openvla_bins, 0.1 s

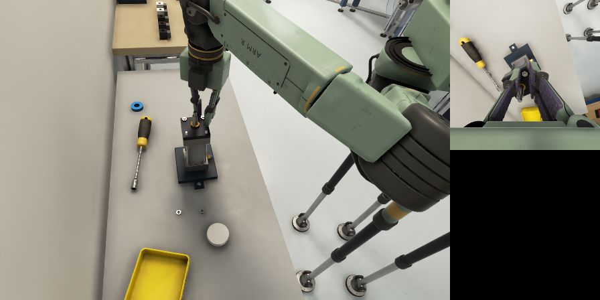R -48 -84 601, -9 62 78, 94 30 -13, 16. Base. Camera 584, 8 -62 -78

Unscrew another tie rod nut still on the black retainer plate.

127 128 128 129 128 126 14 128 128 128
